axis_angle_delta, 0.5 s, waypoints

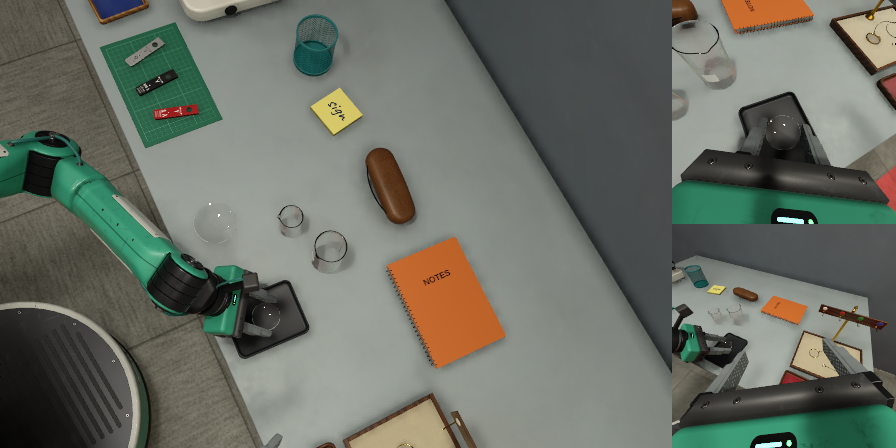R 468 -421 264, 83 19 -52, 34 -92 20, 110. L 560 -181 40, 50 -45 -74, -67 -75 0, 49. Camera 410 -348 1218, 28 19 -94, 82 -56 13

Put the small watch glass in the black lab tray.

right position: 0.0 0.0 0.0; rotation: -0.66 -0.76 -0.01 0.1
left position: 0.1 0.0 -1.9; rotation: -0.74 -0.51 0.45 0.3; gripper: 4.6
